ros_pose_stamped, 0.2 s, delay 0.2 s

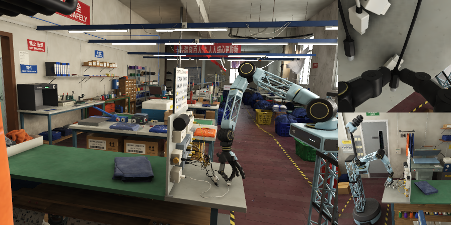R 542 -85 53, -11 13 -99, -89 -46 4, 9, tips 0 -17 174, 30 99 175, 0 16 176, -30 96 176. Base. Camera 876 1412 702, 4 -99 -15, -100 -5 3
pose: {position: {x: 0.5419, y: -0.0854, z: 0.0529}, orientation: {x: -0.850, y: 0.519, z: 0.080, w: 0.027}}
gripper: {position: 0.0095}
thumb: {thumb_x: 0.0000, thumb_y: -0.0166, thumb_z: 0.1737}
index: {index_x: 0.0303, index_y: 0.0991, index_z: 0.1748}
middle: {middle_x: 0.0000, middle_y: 0.0162, middle_z: 0.1758}
ring: {ring_x: -0.0303, ring_y: 0.0963, ring_z: 0.1756}
base: {forward: 0.0000, left: 0.0000, turn_left: 0.000}

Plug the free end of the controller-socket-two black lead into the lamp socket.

pose: {position: {x: 0.5414, y: -0.0874, z: 0.0542}, orientation: {x: -0.852, y: 0.517, z: 0.079, w: 0.026}}
gripper: {position: 0.0000}
thumb: {thumb_x: 0.0000, thumb_y: -0.0008, thumb_z: 0.1667}
index: {index_x: 0.0303, index_y: 0.0972, index_z: 0.1757}
middle: {middle_x: 0.0000, middle_y: -0.0086, middle_z: 0.1647}
ring: {ring_x: -0.0303, ring_y: 0.0952, ring_z: 0.1759}
